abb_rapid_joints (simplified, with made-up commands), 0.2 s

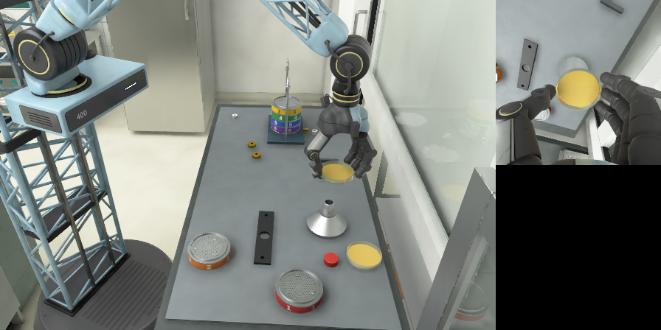R joints -8 47 1 82 -2 51 -32, 832 106 188, 1 -1 -100, 75 66 0, 80, tips 0 -52 176, 30 46 177, 0 51 178, -30 45 178. Torso joints 652. Base. Camera 1009 -757 787, -36 74 -57, 90 43 -1
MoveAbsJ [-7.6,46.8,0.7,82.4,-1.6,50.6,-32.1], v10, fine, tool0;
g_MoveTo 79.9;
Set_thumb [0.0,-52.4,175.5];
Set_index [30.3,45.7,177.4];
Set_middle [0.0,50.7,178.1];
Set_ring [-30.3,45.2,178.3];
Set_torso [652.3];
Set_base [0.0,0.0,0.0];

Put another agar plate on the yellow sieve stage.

MoveAbsJ [-11.6,43.3,0.9,86.7,-1.7,50.2,-28.1], v300, fine, tool0;
g_MoveTo 65.3;
Set_thumb [0.0,-47.1,175.1];
Set_index [30.3,45.9,177.3];
Set_middle [0.0,43.5,178.2];
Set_ring [-30.3,45.3,178.3];
Set_base [0.2,0.0,0.0];
